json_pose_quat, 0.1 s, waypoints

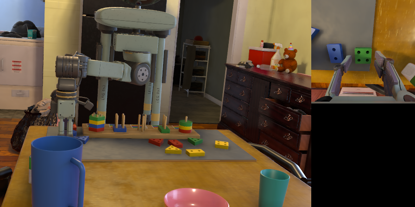R 819 -290 54, 0 0 -100, 100 8 0, 62. Base. Camera 2036 -239 451, -96 19 -20, 17 98 8
{"arm": {"position": [0.819, -0.290, 0.054], "rotation": [0.000, -0.680, -0.734, -0.001], "gripper": 0.062}, "base": [0.000, 0.000, 0.000]}

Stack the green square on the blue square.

{"arm": {"position": [0.819, -0.290, 0.038], "rotation": [-0.001, -0.682, -0.731, -0.001]}, "base": [0.001, 0.000, 0.000]}
